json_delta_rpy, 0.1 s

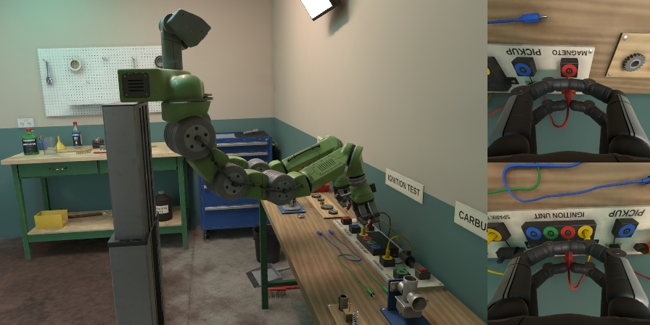R 676 24 94, 27 0 -96, 0 100 0, 0, tips 18 -3 130, 18 5 131, -18 9 130, -18 -9 131. L 676 240 90, 27 -1 -96, 0 100 0, 0, tips 18 4 130, 18 -5 130, -18 -9 130, -18 9 130. Base. Camera 147 -1241 585, 8 98 -20, 100 -8 -3

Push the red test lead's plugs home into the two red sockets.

{"right": {"position": {"x": -2.2, "y": -0.1, "z": -2.1}, "rotation": {"roll": 0.1, "pitch": -4.0, "yaw": 0.0}}, "left": {"position": {"x": -2.5, "y": -0.2, "z": -2.3}, "rotation": {"roll": -0.1, "pitch": -3.8, "yaw": 0.1}}}
